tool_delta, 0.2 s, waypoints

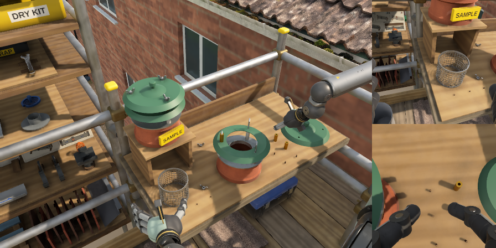R 397 855 1017, -25 80 55, 88 -5 48, 32, tips 0 -25 145, 23 102 130, 0 24 146, -23 102 129. L -104 748 521, -23 40 89, 97 0 25, 126, tips 0 76 145, 23 -74 147, 0 -74 147, -23 -74 147. Base. Camera 1052, -2 63 77, 100 4 0

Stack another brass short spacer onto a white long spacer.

R470534531496500505499t500500500i500500500m500500500r500500500 L500500500500500500500 B500500500
